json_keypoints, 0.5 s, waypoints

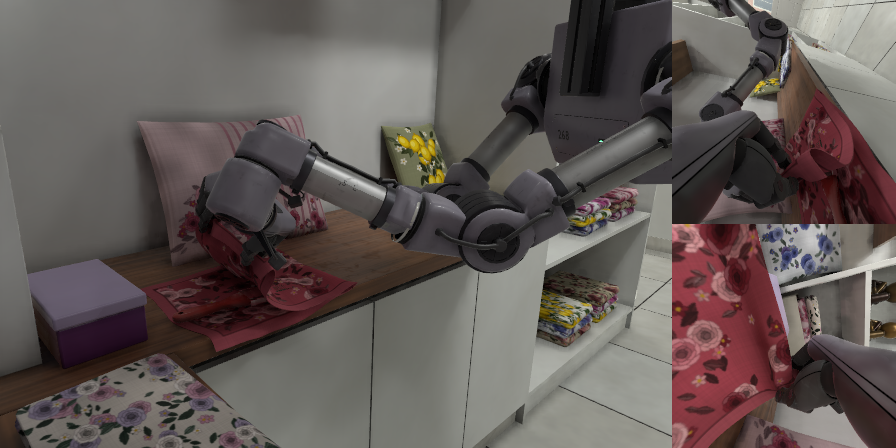R 747 -171 109, 55 -38 -75, 71 68 18, 0, tips 13 43 124, 21 56 125, 5 46 63, -12 43 56, -28 40 51. L 640 17 111, 39 -54 -74, 67 72 -18, 2, tips 15 -26 124, 20 -42 122, 5 -45 63, -12 -43 55, -28 -40 51. Base. Camera 593 778 376, -10 -96 -27, -99 11 1
{"right": {"points": [681.8, -126.2, 199.1, 740.4, -178.0, 107.6, 754.6, -164.4, 111.2], "thumb": [12.5, 43.4, 124.2], "index": [21.2, 55.9, 125.4], "middle": [5.0, 45.5, 63.1], "ring": [-11.8, 43.2, 55.9], "little": [-27.8, 40.2, 51.2]}, "left": {"points": [592.7, 82.5, 199.8, 646.9, 25.3, 108.7, 632.4, 9.4, 112.7], "thumb": [14.5, -26.4, 123.8], "index": [20.0, -41.9, 122.5], "middle": [5.0, -44.7, 62.9], "ring": [-11.8, -42.9, 55.4], "little": [-27.8, -40.4, 50.7]}, "base": [0.0, 0.0, 0.000]}

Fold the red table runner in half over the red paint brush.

{"right": {"points": [680.3, -128.0, 188.9, 738.9, -179.9, 97.4, 753.1, -166.3, 101.0], "thumb": [15.9, 53.3, 120.1], "index": [20.3, 45.6, 121.5], "middle": [5.0, 45.4, 63.0], "ring": [-11.7, 43.3, 55.8], "little": [-27.5, 40.3, 51.2]}, "left": {"points": [592.8, 82.4, 190.3, 647.5, 25.4, 99.3, 634.4, 10.7, 102.9], "thumb": [15.9, -29.3, 123.3], "index": [19.9, -38.2, 121.1], "middle": [5.0, -44.2, 63.2], "ring": [-11.6, -42.7, 55.5], "little": [-27.4, -39.7, 51.2]}, "base": [-0.1, -0.1, 0.000]}
